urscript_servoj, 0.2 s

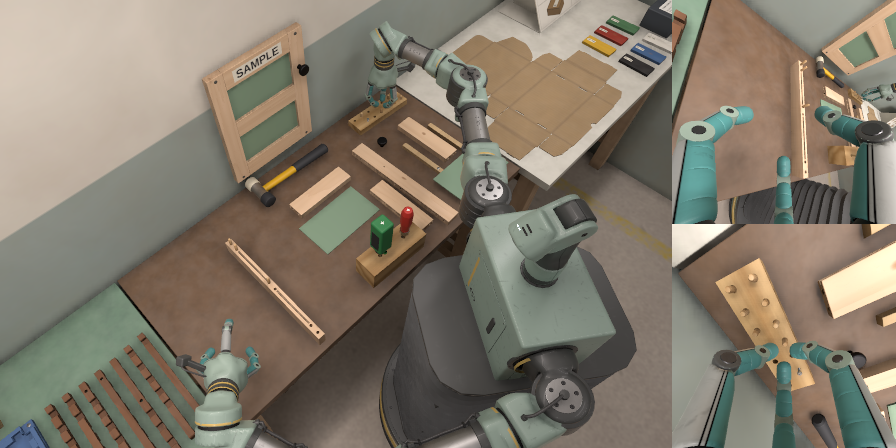R joints 90 105 -88 58 -127 111 29, 150 -802 69, 0 0 -100, 36 93 0, 16, tips 0 -16 146, 14 8 146, -14 8 147. L joints 80 16 -63 55 -91 84 -91, 641 -35 169, 1 -82 -57, -15 -56 81, 78, tips 0 47 147, 41 -24 147, -40 -24 146. Torso joints 276. Base. Camera 435 373 1233, -5 -54 -84, -99 15 -3
servoj([1.5674, 1.8280, -1.5411, 1.0202, -2.2111, 1.9360, 0.5047]) # right
rq_move(226) # right
set_thumb([0.000, -0.016, 0.146]) # right
set_index([0.014, 0.008, 0.146]) # right
set_middle([-0.014, 0.008, 0.147]) # right
servoj([1.3951, 0.2825, -1.1051, 0.9672, -1.5826, 1.4684, -1.5887]) # left
rq_move(114) # left
set_thumb([0.000, 0.047, 0.147]) # left
set_index([0.041, -0.024, 0.147]) # left
set_middle([-0.040, -0.024, 0.146]) # left
set_torso([0.276])
set_base([0.000, 0.000, 0.0000])

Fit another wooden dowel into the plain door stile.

servoj([1.5948, 1.8307, -1.6060, 1.0209, -2.1710, 1.8848, 0.5286]) # right
rq_move(225) # right
set_index([0.014, 0.007, 0.146]) # right
set_middle([-0.014, 0.008, 0.146]) # right
rq_move(115) # left
